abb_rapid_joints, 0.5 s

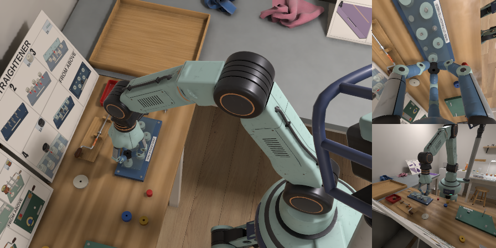R joints 22 19 104 6 47 -139, 428 -173 83, 1 0 -100, -40 92 0, 19, tips 0 -18 146, 14 8 146, -16 9 146. Torso joints 209. Base. Camera 327 500 1242, -5 -55 -83, -100 2 4
MoveAbsJ [21.7,19.3,104.0,5.8,46.7,-139.1], vmax, fine, tool0;
g_MoveTo 19.2;
Set_thumb [0.0,-18.4,146.0];
Set_index [14.5,8.0,146.5];
Set_middle [-15.7,8.5,146.3];
Set_torso [208.5];
Set_base [0.0,0.0,0.0];

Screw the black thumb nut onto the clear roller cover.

MoveAbsJ [30.4,19.0,108.2,7.7,43.7,-166.1], vmax, fine, tool0;
g_MoveTo 4.5;
Set_thumb [0.0,-11.0,143.0];
Set_index [3.3,1.6,140.8];
Set_middle [-5.3,3.2,141.3];
